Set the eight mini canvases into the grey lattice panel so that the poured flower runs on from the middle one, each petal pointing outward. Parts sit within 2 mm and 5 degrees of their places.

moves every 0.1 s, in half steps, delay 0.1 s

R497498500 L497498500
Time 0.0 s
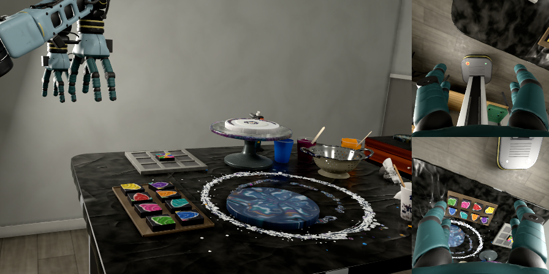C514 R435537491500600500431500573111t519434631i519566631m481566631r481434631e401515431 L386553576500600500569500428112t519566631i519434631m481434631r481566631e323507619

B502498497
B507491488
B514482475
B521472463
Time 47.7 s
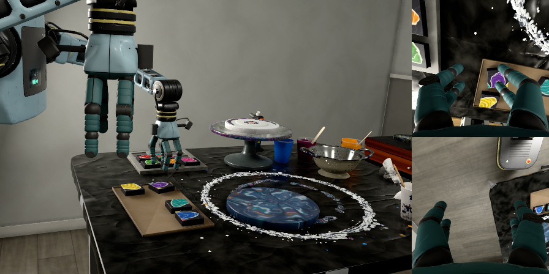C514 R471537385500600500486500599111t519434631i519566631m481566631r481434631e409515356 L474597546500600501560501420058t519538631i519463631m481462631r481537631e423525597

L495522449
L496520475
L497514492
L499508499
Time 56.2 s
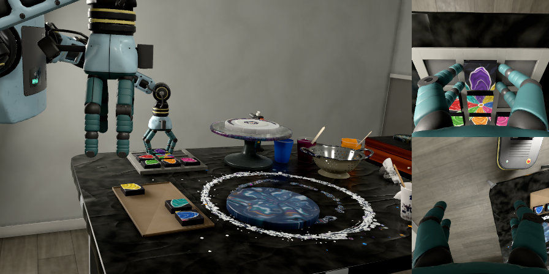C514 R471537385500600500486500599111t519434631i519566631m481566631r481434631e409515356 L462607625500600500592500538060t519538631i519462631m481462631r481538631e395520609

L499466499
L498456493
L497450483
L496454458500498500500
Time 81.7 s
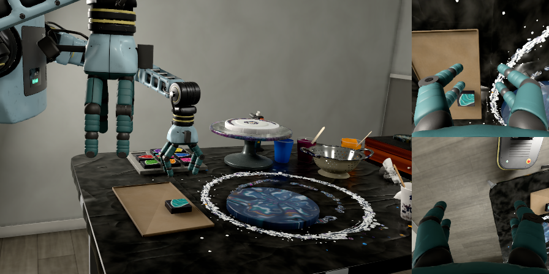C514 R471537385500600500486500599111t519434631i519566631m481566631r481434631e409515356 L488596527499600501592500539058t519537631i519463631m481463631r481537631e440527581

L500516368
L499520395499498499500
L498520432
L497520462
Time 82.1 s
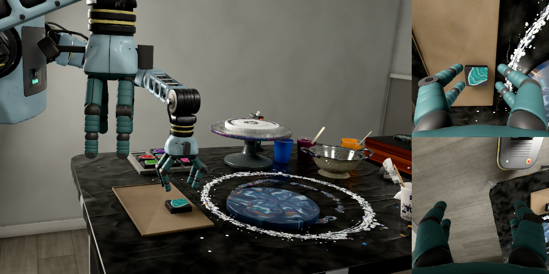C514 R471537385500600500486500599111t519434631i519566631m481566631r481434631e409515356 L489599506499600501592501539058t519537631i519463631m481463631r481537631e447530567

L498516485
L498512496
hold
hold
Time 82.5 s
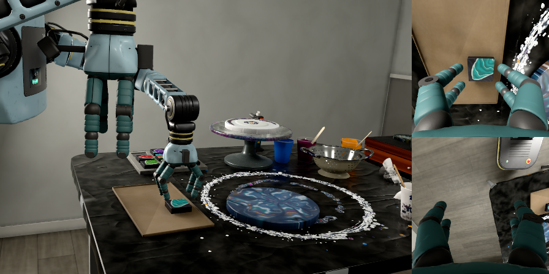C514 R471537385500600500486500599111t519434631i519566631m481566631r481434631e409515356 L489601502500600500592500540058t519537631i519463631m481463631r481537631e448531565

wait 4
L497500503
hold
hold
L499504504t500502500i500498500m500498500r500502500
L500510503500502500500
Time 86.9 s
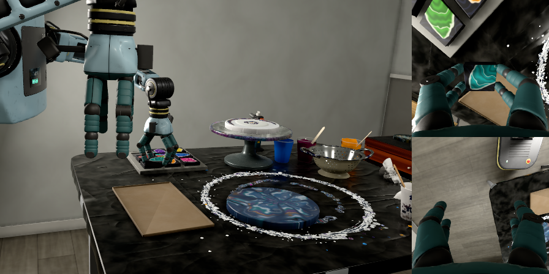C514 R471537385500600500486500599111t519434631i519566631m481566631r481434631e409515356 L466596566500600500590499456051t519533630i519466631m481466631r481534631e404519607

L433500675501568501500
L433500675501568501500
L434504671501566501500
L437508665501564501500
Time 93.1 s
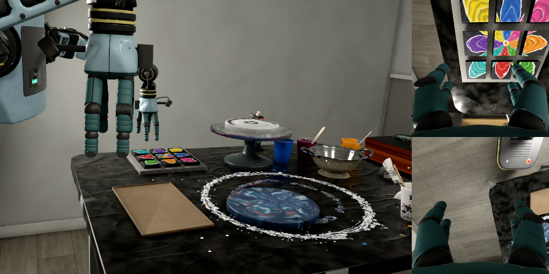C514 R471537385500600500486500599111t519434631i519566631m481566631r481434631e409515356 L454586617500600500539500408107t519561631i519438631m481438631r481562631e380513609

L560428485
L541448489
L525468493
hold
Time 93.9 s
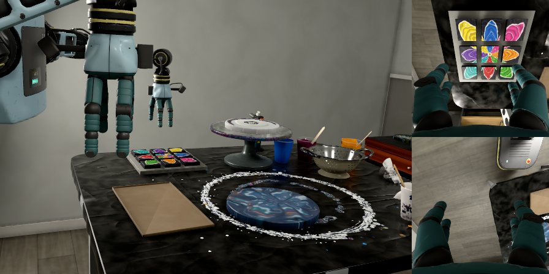C514 R471537385500600500486500599111t519434631i519566631m481566631r481434631e409515356 L463576615500600500539500408107t519562631i519438631m481438631r481562631e387513610

hold
hold
hold
hold
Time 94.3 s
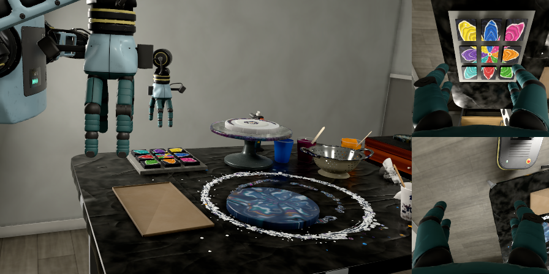C514 R471537385500600500486500599111t519434631i519566631m481566631r481434631e409515356 L463576615500600500539500408107t519562631i519438631m481438631r481562631e387513610

hold
hold
hold
hold
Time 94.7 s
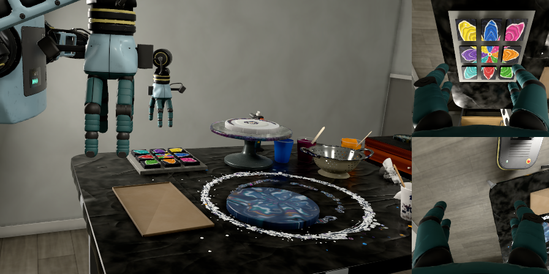C514 R471537385500600500486500599111t519434631i519566631m481566631r481434631e409515356 L463576615500600500539500408107t519562631i519438631m481438631r481562631e387513610

done
